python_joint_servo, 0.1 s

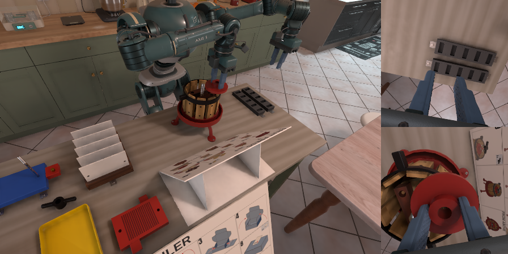R joints 103 24 -84 99 104 -100 -5, 415 -52 268, -1 0 -100, 99 -13 -1, 40. L joints 117 48 -102 92 109 -97 -53, 476 251 290, -1 -2 -100, -99 13 1, 28. Torso joints 379. Base. Camera 845 -563 677, -52 47 -71, 62 78 6
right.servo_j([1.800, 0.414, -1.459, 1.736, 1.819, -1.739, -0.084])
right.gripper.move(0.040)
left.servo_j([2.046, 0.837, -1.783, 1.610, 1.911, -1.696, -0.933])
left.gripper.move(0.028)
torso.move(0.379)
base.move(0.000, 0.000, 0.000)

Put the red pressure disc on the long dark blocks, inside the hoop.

right.servo_j([1.803, 0.432, -1.451, 1.777, 1.829, -1.740, -0.060])
right.gripper.move(0.000)
left.servo_j([2.047, 0.838, -1.783, 1.614, 1.911, -1.696, -0.931])
